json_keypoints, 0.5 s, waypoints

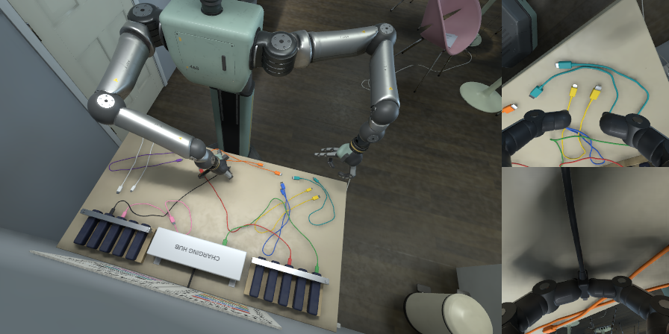R 316 111 8, -36 21 -91, -62 -78 6, 3, tips 0 -12 129, 23 96 135, 0 9 130, -23 95 136. L 259 566 136, 20 -15 -97, 62 78 1, 24, tips 0 22 129, 23 -102 129, 0 -20 130, -23 -101 131. Base. Camera 768 305 966, -46 -8 -89, -26 96 5
{"right": {"points": [359.1, 85.4, 116.7, 323.0, 119.9, 6.9, 308.5, 101.7, 8.4], "thumb": [0.0, -12.4, 128.5], "index": [23.0, 95.7, 135.2], "middle": [0.0, 8.6, 129.9], "ring": [-23.0, 94.5, 136.1]}, "left": {"points": [235.2, 583.7, 252.7, 272.7, 583.6, 136.6, 245.2, 549.1, 136.1], "thumb": [0.0, 21.8, 128.9], "index": [23.0, -102.2, 129.1], "middle": [0.0, -20.0, 130.5], "ring": [-23.0, -100.9, 130.8]}, "base": [0.0, 0.0, 0.000]}

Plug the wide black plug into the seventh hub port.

{"right": {"points": [358.9, 85.8, 119.7, 321.9, 119.2, 10.1, 309.5, 103.6, 11.4], "thumb": [0.0, 3.7, 116.6], "index": [23.0, 88.4, 140.1], "middle": [0.0, -16.7, 110.0], "ring": [-23.0, 84.7, 142.3]}, "left": {"points": [235.7, 584.1, 252.5, 272.6, 584.1, 136.2, 245.3, 549.5, 135.9], "index": [23.0, -102.8, 129.0], "middle": [0.0, -20.1, 130.4], "ring": [-23.0, -103.1, 128.6]}, "base": [0.1, -0.1, 0.000]}
